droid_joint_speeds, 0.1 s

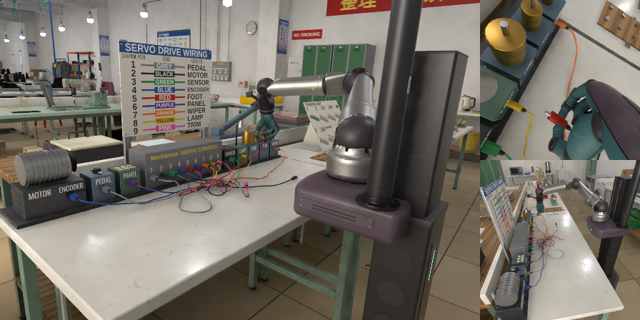R joints 66 67 80 81 98 -82 -69, 576 -259 127, 17 36 -92, -6 -92 -38, 3, tips 18 34 106, 19 58 108, 6 45 63, -10 43 56, -22 42 51. Torso joints 640. Base. Camera -268 855 403, 63 -74 -25, -75 -66 4

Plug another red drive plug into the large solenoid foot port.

[0.00, 0.00, 0.00, 0.00, 0.00, 0.00, 0.00, 1.00, 0.000, 0.000, 0.000, 0.000, 0.000, 0.000, 0.000, 0.000, 0.000, 0.000, 0.000, 0.000, 0.000, 0.000, 0.000, 0.000, 0.000, 0.000, 0.00]
